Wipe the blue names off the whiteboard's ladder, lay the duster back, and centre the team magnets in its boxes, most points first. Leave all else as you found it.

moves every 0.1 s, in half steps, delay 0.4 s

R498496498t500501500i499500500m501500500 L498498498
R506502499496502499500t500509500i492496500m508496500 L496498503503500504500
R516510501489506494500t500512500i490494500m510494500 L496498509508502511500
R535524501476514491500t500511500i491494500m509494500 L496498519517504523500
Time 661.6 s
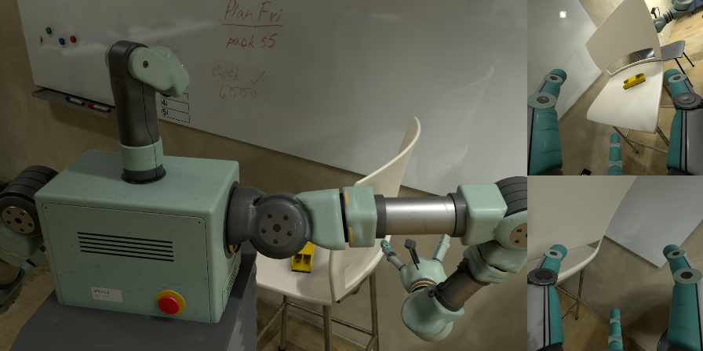C527 R588668488523507597597510476142t500418647i571541647m429541647e596599415 L439656530599507508507509401142t500582647i571459647m429459647e350680469

R554538504463522487500t500508499i491495499m509495499 L494498532527508535500
R568546503451526487500t500506500i491495500m509495500 L491498538536510546500
R571546498441526491500t500505500i491495500m509495500 L486498544539512551500
R565538487437522500500t500506500i496498500m504498500 L484498542541514551500e489436580
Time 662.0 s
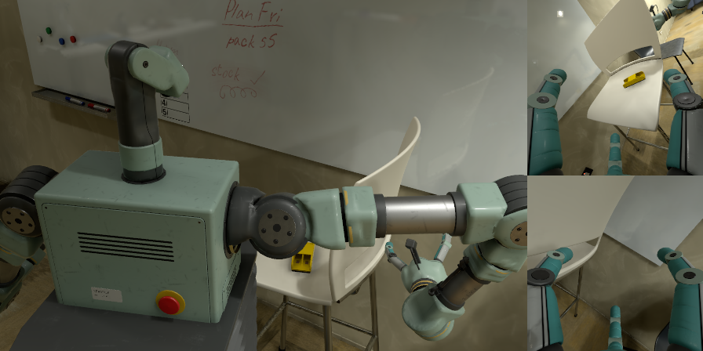C527 R590669488525510596596508474128t500428647i562536647m438536647e596598416 L439657531599510508506512401142t500582647i571459647m429459647e349679470

R552526475437518510500t500507500i496498500m504498500 L483496540541516551500e497438576
R535510458439516522500t500503500i499500500m501500500 L483496536542518549500
R519496443441514530500t500505501i487492500m513492500 L482494534542520549500
R504482426446514537500t500501500i498499500m502499500 L482494532542522549500
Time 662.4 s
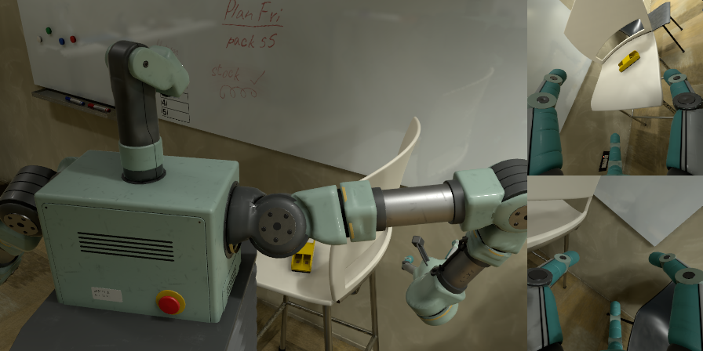C527 R602678489539534585592492461107t500436647i552530647m448530647e595593420 L437657538594534506495532405142t500582647i571459647m429459647e346671482

R493474414451512540500t500503500 L482494530540524549500
R486470407457512541500 L481494528540524549500
R481470404461510540500 L481494526540524549500e518452551
R479472404464508536500 L480492524540524549500e521456547
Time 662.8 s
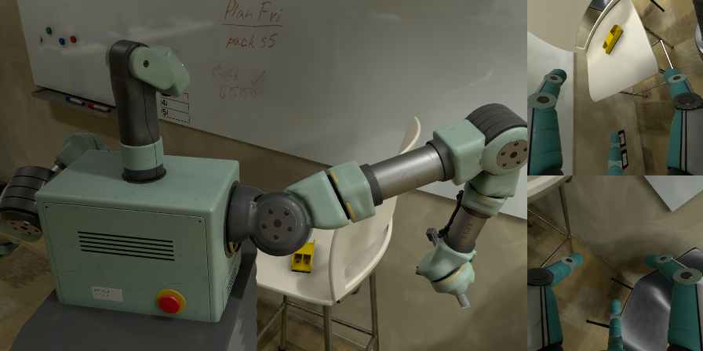C527 R608682481539566564590489457093t500442647i545527647m455527647e590575433 L434658545581558508473549417142t500582647i571459647m429459647e345660494

R479474406467506531500 L482492524538524549500
R480476410471506528500 L482492524538526549500
R481476414472506526500 L482494524536526550500
R479476406472506526500 L480494522536526550500
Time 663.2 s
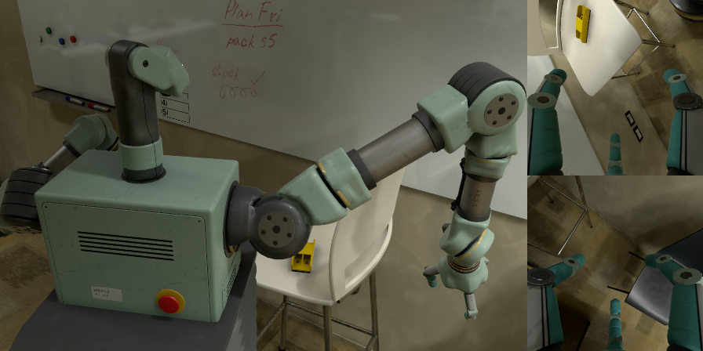C527 R605678466524587543588499453096t500444647i548528647m452528647e582558433 L431658550563576514447556436142t500582647i571459647m429459647e346650503

R476474391469506527500 L482494520536524550500
R477472372465504527500 L480494520536526550500e526476528
R478472360461504528500 L482494520537526552500e527482525
R489476353458498525500 L480494520535526552500
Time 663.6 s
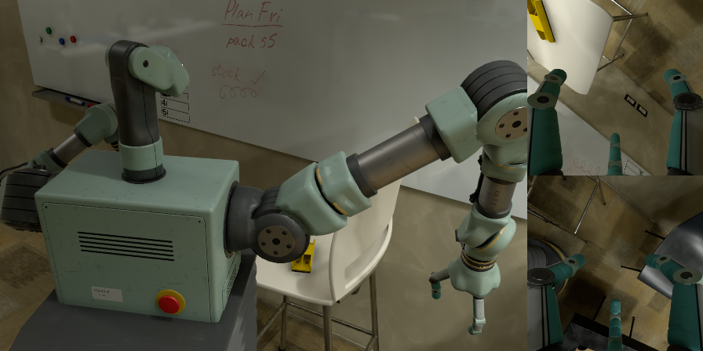C527 R602674450510596527586505449096t500444647i548528647m452528647e578554412 L427658555542587525424549458142t500582647i571459647m429459647e350643510

R503480353459492518500 L481494518534524550500
R518488372463488509500 L485494515529520543500
R528494403474484503500 L488496511523516534500
R525496442484486499500 L491496506514510522500
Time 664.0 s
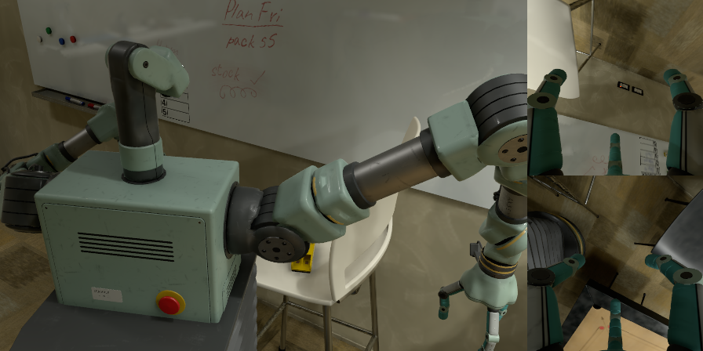C527 R598670429495600507583508445096t500444647i548528647m452528647e574554395 L424657559520590539407530480142t500582647i571459647m429459647e353638515

R515498473
L496496499503502504500
hold
L498498498
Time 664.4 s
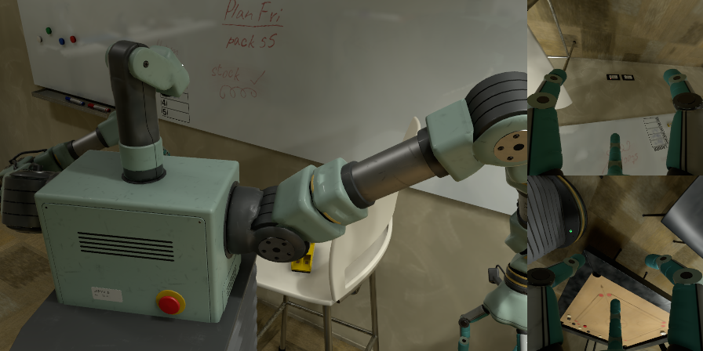C527 R601669408490599488586503450096t500444647i548528647m452528647e572552393 L421656562504585552401508494142t500582647i571459647m429459647e356635517

hold
hold
hold
R498496498
R495494497 L495496497
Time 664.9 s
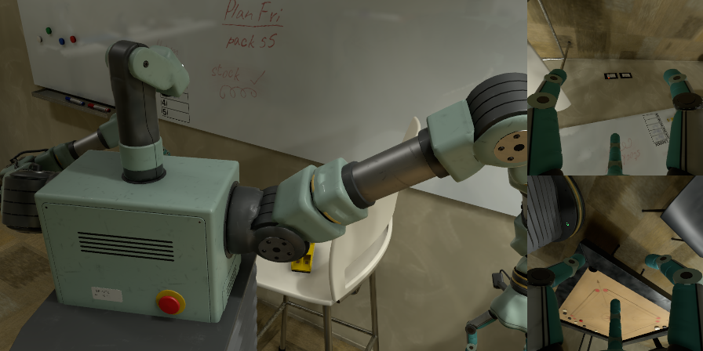C527 R602669406490598485588501452096t500444647i548528647m452528647e573553393 L421656562502584554400505496142t500582647i571459647m429459647e356635518

hold
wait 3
B500501500
B502505499
B505513497
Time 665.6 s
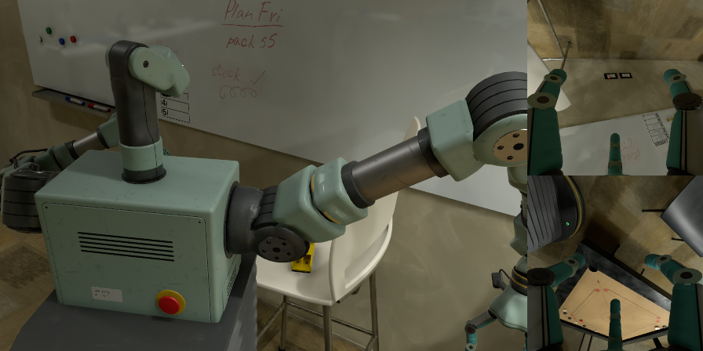C527 R602668405490598485588501452096t500444647i548528647m452528647e572553393 L420656562502584554400505496142t500582647i571459647m429459647e356635517

B509522494
B513532492
B516540490
B519547488
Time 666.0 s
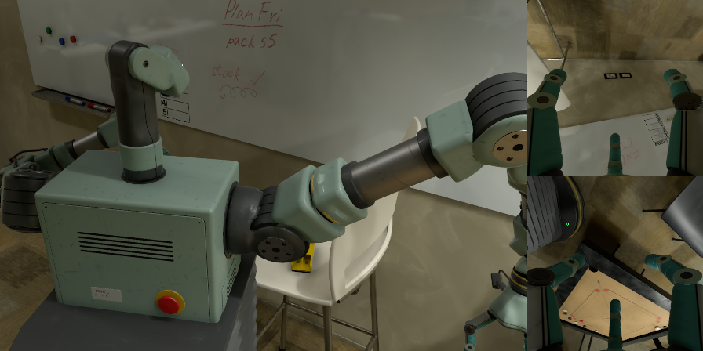C527 R601669406490598485588502452096t500444647i548528647m452528647e572553394 L420656562502584554400505496142t500582647i571459647m429459647e356635518

B521553486
B524559485
B525563484
B527565483
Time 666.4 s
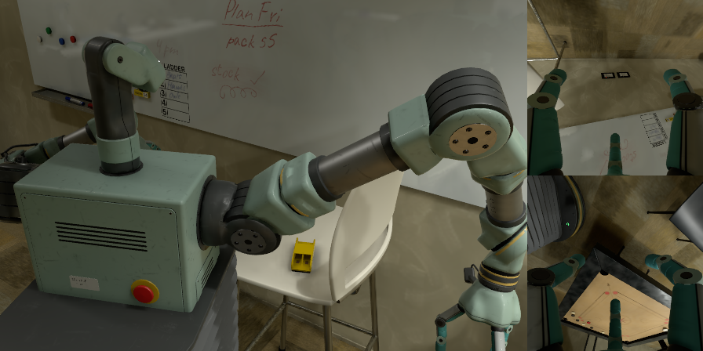C527 R587668410490598486586501450096t500444647i548528647m452528647e560552398 L410656571503584554400505498142t500582647i571459647m429459647e346635526

B527567483
B527568483
B527567483
R500498498 B526564484
